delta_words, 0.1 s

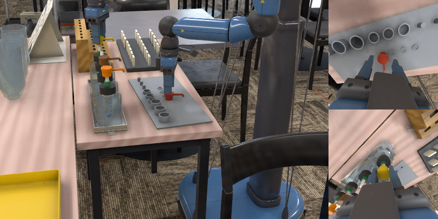R -240 495 1649, 0 100 0, 32 0 95, 33. L 21 640 1539, 1 100 0, 15 0 99, 54. Base. Camera 697, 0 43 90, 100 -1 0

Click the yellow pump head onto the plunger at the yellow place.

R down 12 tipaway 0 close 9 L down 17 B500500500
